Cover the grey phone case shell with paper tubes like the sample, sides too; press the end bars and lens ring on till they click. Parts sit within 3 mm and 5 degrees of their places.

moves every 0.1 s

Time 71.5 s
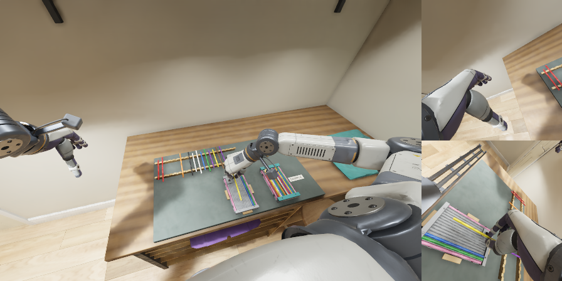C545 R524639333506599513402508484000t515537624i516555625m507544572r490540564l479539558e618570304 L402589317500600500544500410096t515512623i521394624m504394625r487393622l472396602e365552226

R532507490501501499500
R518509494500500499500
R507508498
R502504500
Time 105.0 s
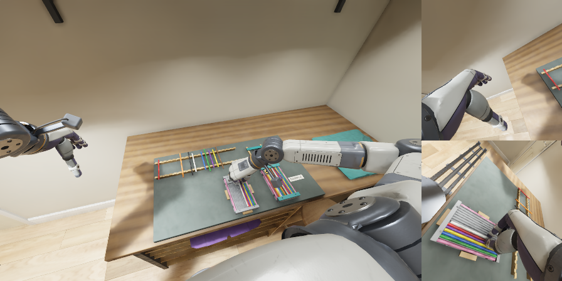C545 R529644329508599511401509488000t514536625i516553626m506544571r490541564l478540558e620568301 L402588317500600500544500410096t515512623i521394624m504394625r487393622l472396602e365552226

R501501497t501502499
Rt501499500i500501500
Rt500497500i499504501
Rt500495500i499506501
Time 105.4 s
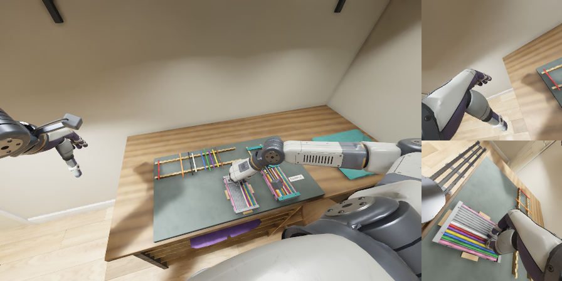C545 R529644328508599511401509488000t514534625i516552626m506544571r490541564l478540558e621568301 L402589317500600500544500410096t515512623i521394624m504394625r487393622l472396602e366552226

Rt501496499i499510500m500500501r500500501l500500501
Ri499506499m500500502
Rt502498500i500503499r500500502
Ri500502499m500500502l500500501
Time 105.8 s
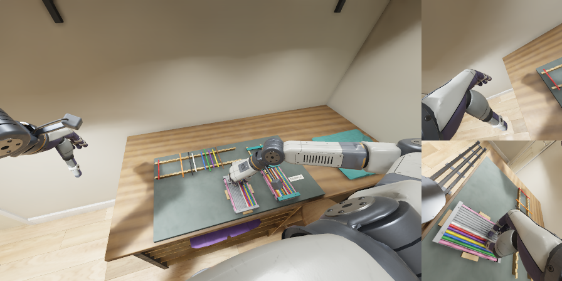C545 R529644328508599511401509488004t515533624i516559625m506544573r490541565l478540558e621568301 L402588317500600500544500410096t515512623i521394624m504394625r487393622l472396602e365552226

Ri500501500
Ri500501500l501499501
Rt500499500i500500501r500499500
hold
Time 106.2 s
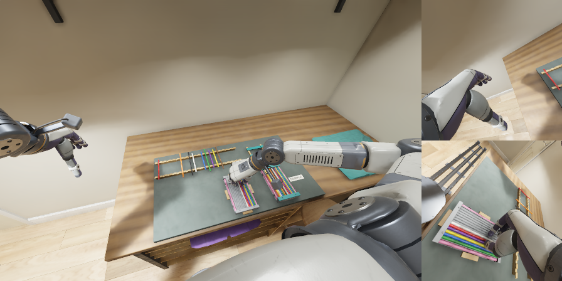C545 R529644328508599511401509488004t515533624i516559625m506544574r490541566l479539560e621568301 L402588317500600500544500410096t515512623i521394624m504394625r487393622l472396602e365552226

hold
hold
R499493501t500500501
R495486503
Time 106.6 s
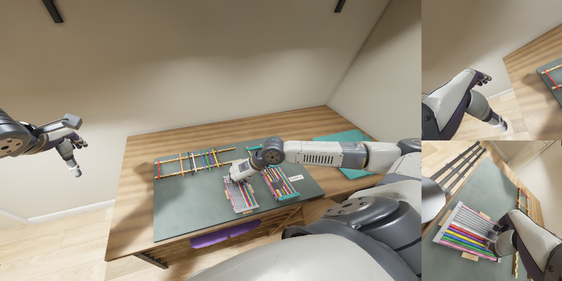C545 R529643328508599511401509488004t515532624i516559626m506544574r490540566l479539560e621567301 L402588317500600500544500410096t515512623i521394624m504394625r487393622l472396602e365552226

R482484511499500501500t500502500
R468488520498499501500t500503500
R460494526498498501500e469542524
R458498528498498502500
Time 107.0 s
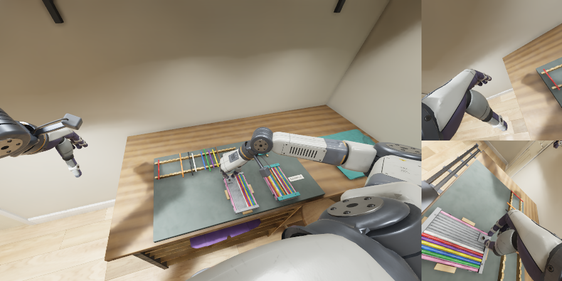C545 R517638335506599509401507487002t515535625i516559626m506544574r490540566l479539560e613579307 L402588317500600500544500410096t515512623i521394624m504394625r487393622l472396602e365552227

R457500528497498502500
R457500527497498502500
R457499527498498502500
R457500528498499502500
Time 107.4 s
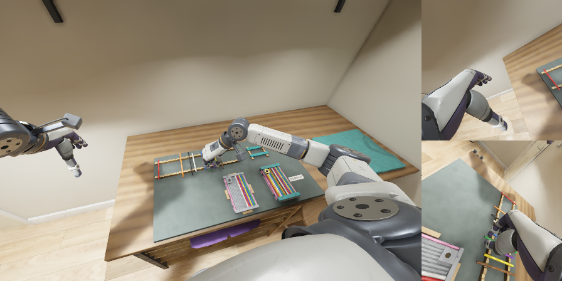C545 R501638345504600505401504484001t516535625i516559626m506544574r490540566l479539560e594592317 L402588317500600500544500410096t515512623i521394624m504394625r487393622l472396602e365552227

R457500528498499502500
R457500528498498502500
R458502527498498502500
R462504524498498502500
